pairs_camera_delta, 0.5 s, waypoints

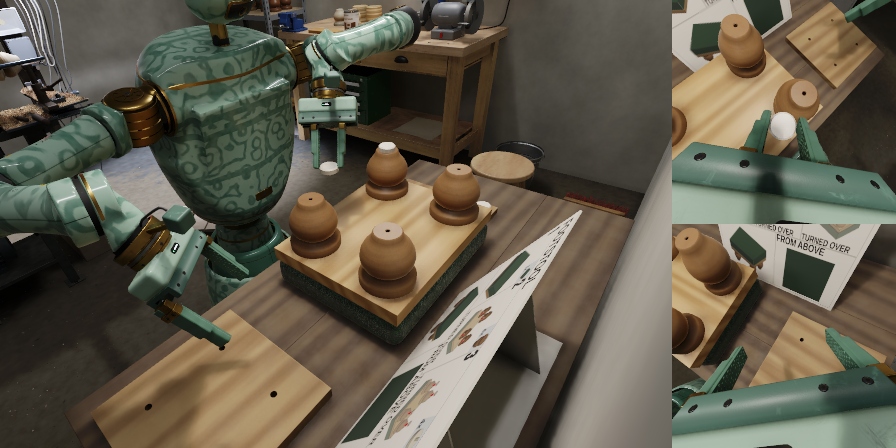R -148 108 538, 67 61 43, -1 58 -81, 110. L -15 -121 758, 0 100 2, -99 0 14, 36. Base. Camera 568, -7 -81 -58

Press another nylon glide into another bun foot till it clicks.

R: position x=+0 y=+0 z=+0 rotation rx=+0.0 ry=+0.0 rz=-0.1 | L: position x=-32 y=+19 z=-19 rotation rx=-0.3 ry=+1.9 rz=+1.6 grip=-10 | base forward=+0 left=+0 turn_left=+0.0
